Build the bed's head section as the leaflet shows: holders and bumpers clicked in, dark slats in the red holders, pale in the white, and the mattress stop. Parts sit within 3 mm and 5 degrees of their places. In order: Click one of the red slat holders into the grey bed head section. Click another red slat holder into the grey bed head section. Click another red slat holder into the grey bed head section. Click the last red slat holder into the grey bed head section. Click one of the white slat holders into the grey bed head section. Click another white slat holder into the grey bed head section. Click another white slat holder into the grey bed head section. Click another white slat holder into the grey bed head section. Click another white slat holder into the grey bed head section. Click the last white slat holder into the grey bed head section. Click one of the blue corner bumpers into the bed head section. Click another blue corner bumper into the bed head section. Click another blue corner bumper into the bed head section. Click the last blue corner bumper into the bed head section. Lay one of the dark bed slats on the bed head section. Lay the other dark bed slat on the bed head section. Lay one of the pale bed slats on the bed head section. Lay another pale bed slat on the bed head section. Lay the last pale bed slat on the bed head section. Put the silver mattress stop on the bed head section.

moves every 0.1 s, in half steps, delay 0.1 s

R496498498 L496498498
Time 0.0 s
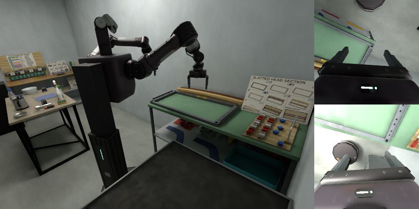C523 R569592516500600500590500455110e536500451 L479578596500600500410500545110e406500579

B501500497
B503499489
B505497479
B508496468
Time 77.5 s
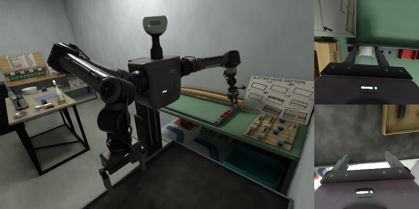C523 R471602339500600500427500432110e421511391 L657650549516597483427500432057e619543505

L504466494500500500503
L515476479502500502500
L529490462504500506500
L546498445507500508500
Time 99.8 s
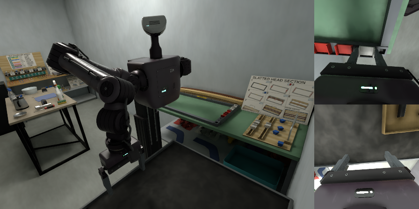C523 R470602339500600500427500432110e422510391 L488651634499600501427500432053e542555591

hold
L500494500
L500484500
L502474500
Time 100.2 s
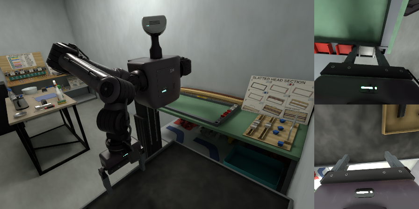C523 R470602339500600500427500432110e422510391 L488650634499600501427500432057e542554591

L508466497
L520470493500500500503
L539484485
L563496477
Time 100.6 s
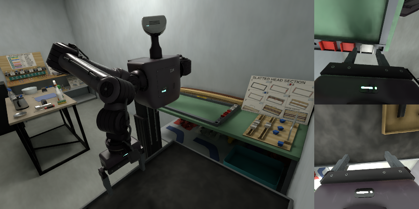C523 R470602339500600500427500432110e422510391 L489644633499600501427500432057e546551591

L584500468
L601500459
L611500452
L615500448
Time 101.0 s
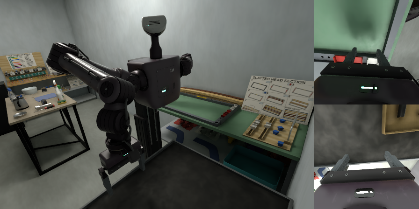C523 R470602339500600500427500432110e422510391 L507643626499600501427500432060e566551588

L614500446
L612500444
L610500442
L610500440e588514413
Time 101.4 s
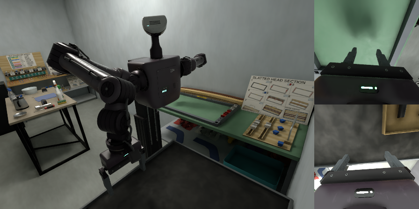C523 R471602339500600500427500432110e422510391 L533643614499600501427500432060e591552575

L608502438e581520402
L606502434498498500500e573504399
L603502432e561474397
L605500432e546458392
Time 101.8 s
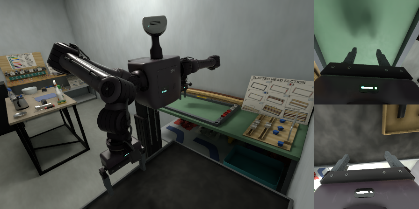C523 R471602339500600500427500432110e422511391 L557643600498600501427499431060e610554553

L601498433500500498500e538460389
L601500429e528470384
L599500427e517474380
L597500423
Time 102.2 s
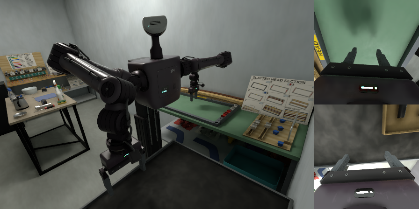C523 R471602339500600500427500432110e422510391 L580643584499600501427500431060e619546528

L597500421
L594500419
L592500417
L590500417
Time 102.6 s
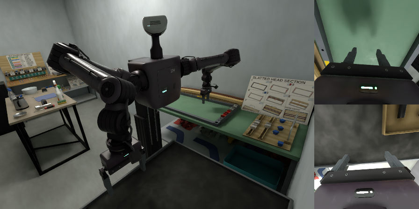C523 R471602338500600500427500432110e422510391 L602644566499600501427500431060e618540503

L590500415
L588500413
L586498412
L584498410
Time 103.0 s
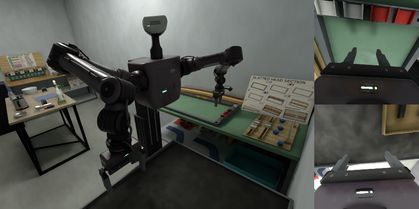C523 R471602338500600500427500432110e421510391 L625644544499600501427500431060e610534482

L583500406
L581500406
L577500404
L575500404
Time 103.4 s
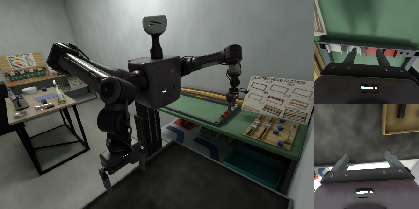C523 R471602338500600500427500432110e421510391 L641644525499600501427500431060e606532476

L575498402
L573498401498498498500
L571500399
L567500401
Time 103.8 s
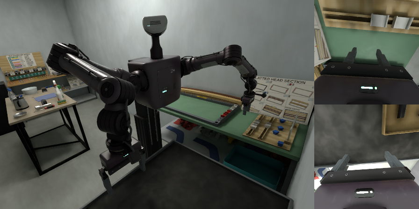C523 R471602338500600500427500432110e421510391 L660644499500600500428500430060e604533473

L563500401
L556498414e515534511
L543500433e515538511
L529506452e515536513
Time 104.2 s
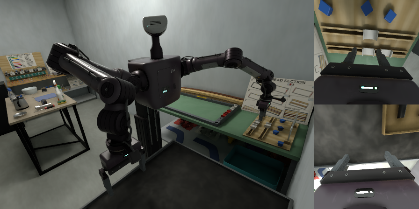C523 R471602338500600500427500432110e421511391 L672644480500600500428500430060e606537475

L516514473e511538507
L507520487e509536507
L502518496e506526504
L500510502
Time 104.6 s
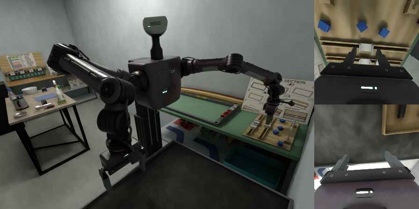C523 R471602338500600500427500432110e421511391 L677647473500600500428500430060e608545476

hold
hold
hold
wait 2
L496498502
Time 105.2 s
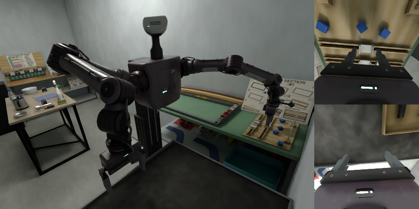C523 R471602338500600500427500432110e421511391 L677648473500600500428500431060e608546476

hold
hold
hold
L498508504
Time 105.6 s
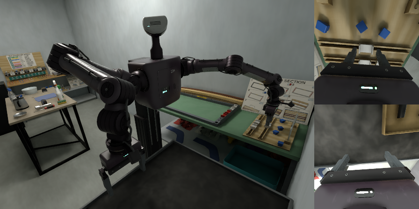C523 R471602338500600500427500432110e421511391 L677648473500600500428500431060e608546476

L498516506
L498520506
L498520504500500500460
L498514502500500500460
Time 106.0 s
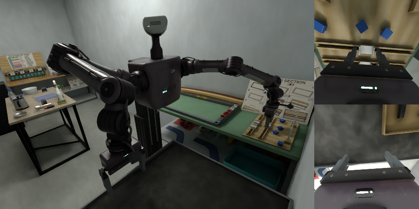C523 R471602338500600500427500432110e421511391 L677652473500600500428500431060e609548476

L498506502500500500460
hold
L498498500500500500460
L498498500500500500490
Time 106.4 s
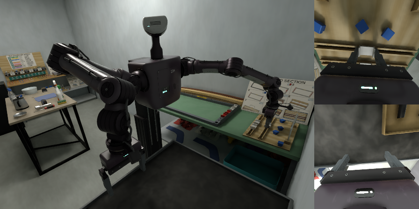C523 R471602338500600500427500432110e421511391 L677653473500600500428500430046e609549477

L498498502500500500490
L498498502500500500490
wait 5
L498488502
L496476502
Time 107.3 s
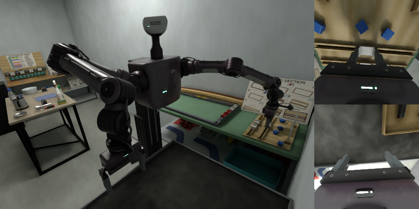C523 R471602338500600500427500432110e421511391 L677653473500600500428500430046e609549477

L496456502
L494442504
L479446510
L461460519
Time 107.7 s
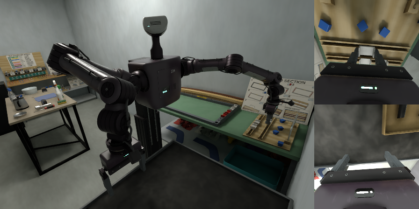C523 R471602338500600500427500432110e421511391 L677644473500600500428500430046e607543475

L440478528
L420492536500502500500
L403498545
L391500550
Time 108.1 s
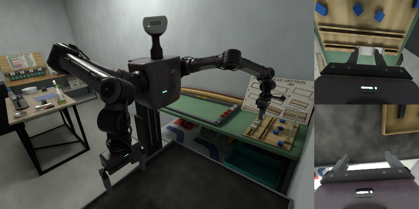C523 R471602338500600500427500432110e421511391 L664639479500600500428500431046e598536465

L385500552
L384500554
L384500554500502504500
L388500554e460494477
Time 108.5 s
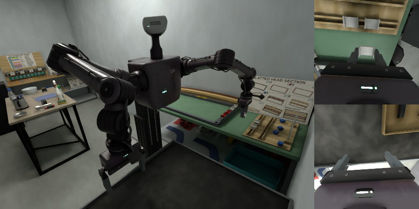C523 R471602338500600500427500432110e421511391 L639639490501600500428501431046e585534455

L397500549e471472490
L407502545e486456505
L426506535e494468506
L448510526e496494498
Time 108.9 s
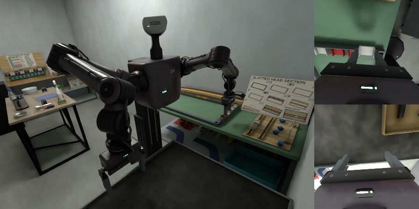C523 R470602338500600500427500432110e421511391 L614639501500600500427500432046e578527453

L471520516e502510494
L488526507e508516497
L496524504500500500500e506516498
L500516504e504510498
